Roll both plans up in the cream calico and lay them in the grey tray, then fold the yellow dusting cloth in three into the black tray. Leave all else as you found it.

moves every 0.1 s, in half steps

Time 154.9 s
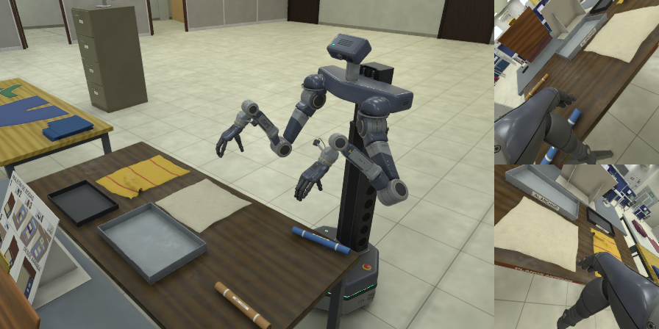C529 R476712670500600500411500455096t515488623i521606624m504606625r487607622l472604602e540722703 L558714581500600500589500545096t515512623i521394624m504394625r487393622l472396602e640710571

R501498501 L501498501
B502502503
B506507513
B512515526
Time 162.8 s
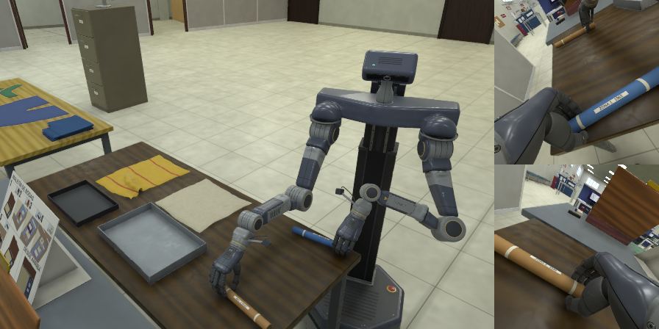C529 R478743478495595471431476432030t515522624i521566626m504567625r488568622l472569609e547715571 L581745532486598510560500580028t515477625i521434626m504433626r488433621l472431609e676719524

Rt500504500i500493500m500495500r500494500l500495500 Lt500495500i500507500m500506500r500504500l500505500
Rt500504500i500499499m500495500r500494500l500495500 Lt500498500i500502500m500506500r500505500l500505500
Rt499500500m500495500r500494500l500495500 Lt500500499m500506500r500504500l500505500
Rt500501500i500498499m500499500r500494500l500494500 Lt500494499i500506498m500502499r500508500l500508500
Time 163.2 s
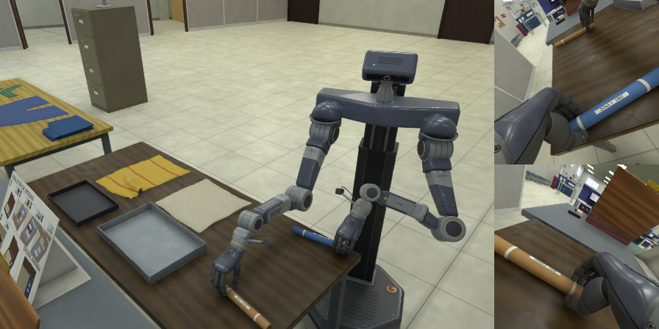C529 R478743478495595471431476432025t515523625i521564625m504563626r488562622l472564609e547715571 L581745532486598510560500580025t515477625i521437626m504438626r488438621l472437609e676719524

Rt500509498i500493499m500498499r500498499l500494500 Lt501485497i500510497m500502498
Rt501518496i500489498m500497498r500497499 Lt501477494i500512496m500503497
Rt502523494i499488497m500495498r500496499 Lt502476493i499512496m500504498r500503499
Rt501521494r500497499 Lt501477493r500504498
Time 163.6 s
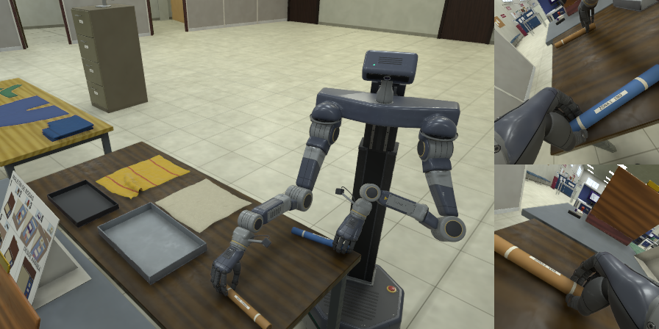C529 R478743478495595471431476432022t516525624i521561626m504562625r487561622l472558609e547715571 L581745532486599510560500580022t516475624i521438626m504439625r487441622l472443609e676719524

Rt501522494i499487496m500494498r501496498l501499500 Lt501478494
R501488501r501495498 L501490501
R501468501r501496499 L500476500t500478494i500513496
R511446500 L502464489
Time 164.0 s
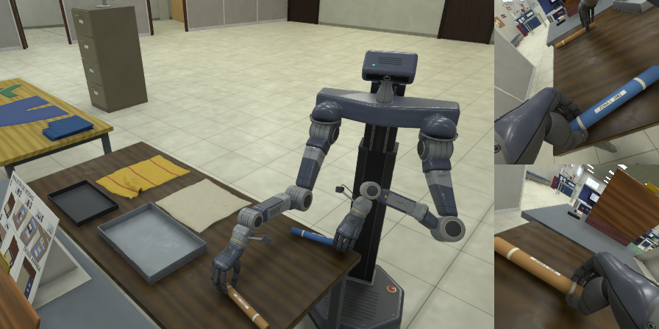C529 R478739478495596471431476432022t516525624i521561626m504561625r488560622l473557609e546715571 L581741532486599510560500580022t516475625i521438626m503439625r487441622l472443609e675719524

R530432500503496500500 L507456471500498500500
R552434499504492498500 L512458446500494500500e507476474
R571448497506488497500 L514468420500494500500e520474475
R585464496507486495500 L514478402500492500500e529478480
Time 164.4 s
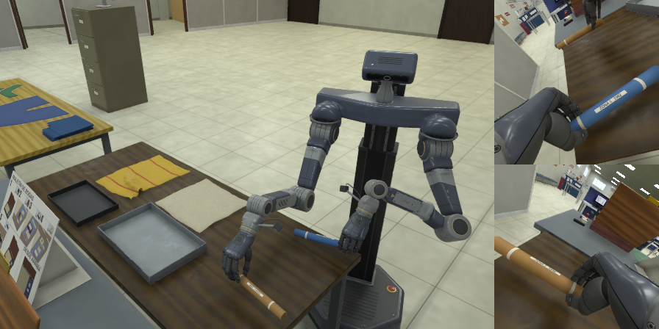C529 R488728478498596473434478428022t516525625i521561626m504561625r488560622l473557609e549714569 L583734521486599510557500582022t516475625i521438626m503439625r487441622l472443609e676714519

R589470498508484494500 L514484399499492501500e526480483
R592474498508484494500 L514484402499492501500e523480483
R596476496508484494500 L514482405500492500500e516478482
R600482497508482494500 L513478412500494500500e512476481
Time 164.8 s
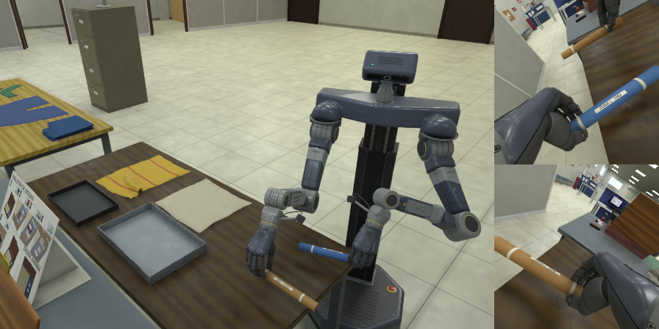C529 R511722477505598480444486419021t516525625i521561626m504561625r488560622l473557609e553716568 L586730496486599509552499585022t516475625i521438626m503439625r487441622l472443609e681710515

R603488497508482494500 L512476424499494501500e506476481
R603494497508482494500 L510476433499494501500t499478494
R602496496508482494500 L510476439
R599498496508484494500 L509474443500496500500
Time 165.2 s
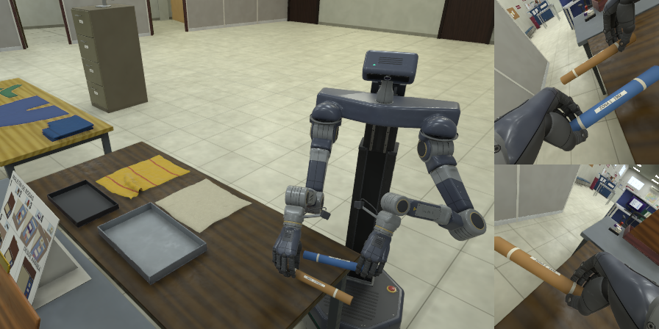C529 R534721476511599487455494411021t516525625i521561626m504561625r488560622l473557609e559717567 L588725481485599509549500587022t516475625i521438626m503439625r487441622l472443609e682705511

R598498497508484494500 L509474446499494501500
R583498498507486493500 L507478454
R561498499504488496500 L506484467500498500500
R535498500503494497500 L503490481500498500500
